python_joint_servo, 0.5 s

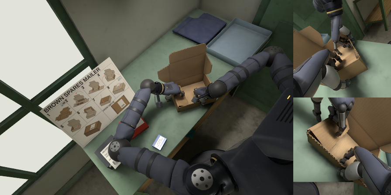R joints 83 27 -90 125 60 -95 99, 404 -35 829, -23 1 -97, 97 -4 -23, 37, tips 16 40 123, 22 55 125, 2 129 119, -12 50 121, -28 50 109. L joints 76 43 -78 95 117 -63 -56, 490 74 853, -2 -16 -99, 16 97 -16, 37, tips 15 -13 124, 15 -87 125, 6 -43 72, -10 -40 66, -21 -39 59. Torso joints 575. Camera 69 321 1712, 51 -11 -86, -43 -89 -14
right.servo_j([1.450, 0.474, -1.569, 2.180, 1.047, -1.658, 1.726])
right.gripper.move(0.037)
right.move_thumb(0.016, 0.040, 0.123)
right.move_index(0.022, 0.055, 0.125)
right.move_middle(0.002, 0.129, 0.119)
right.move_ring(-0.012, 0.050, 0.121)
right.move_little(-0.028, 0.050, 0.109)
left.servo_j([1.322, 0.744, -1.367, 1.665, 2.033, -1.102, -0.974])
left.gripper.move(0.037)
left.move_thumb(0.015, -0.013, 0.124)
left.move_index(0.015, -0.087, 0.125)
left.move_middle(0.006, -0.043, 0.072)
left.move_ring(-0.010, -0.040, 0.066)
left.move_little(-0.021, -0.039, 0.059)
torso.move(0.575)

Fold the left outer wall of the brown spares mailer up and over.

right.servo_j([1.439, 0.476, -1.573, 2.165, 1.062, -1.643, 1.708])
right.gripper.move(0.022)
right.move_thumb(0.016, 0.054, 0.119)
right.move_index(0.020, 0.046, 0.122)
right.move_middle(0.004, 0.125, 0.121)
right.move_ring(-0.012, 0.049, 0.120)
left.servo_j([1.497, 0.610, -1.539, 1.658, 1.822, -1.209, -0.740])
left.gripper.move(0.032)
left.move_thumb(0.015, -0.018, 0.124)
left.move_index(0.014, -0.087, 0.125)
left.move_middle(0.006, -0.043, 0.074)
torso.move(0.574)
